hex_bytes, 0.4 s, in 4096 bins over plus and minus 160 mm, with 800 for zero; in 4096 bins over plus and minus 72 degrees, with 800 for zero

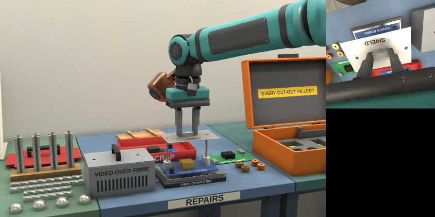R 66 317 1088, 0 100 0, -95 0 -30, 35. Camera 454, 0 23 97, 100 0 0

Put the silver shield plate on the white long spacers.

80580A87F800800800C5D
